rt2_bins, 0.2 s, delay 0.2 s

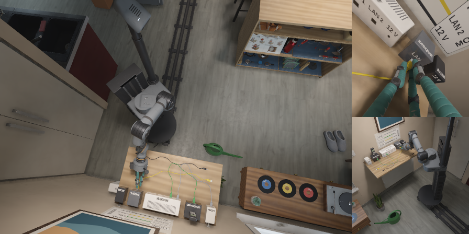R 446 -415 48, 52 -69 -50, 30 -39 87, 18. Base. Camera 567 -62 1368, -23 13 -96, 66 75 -6

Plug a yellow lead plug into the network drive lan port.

0 130 125 129 128 128 128 255 128 128 128
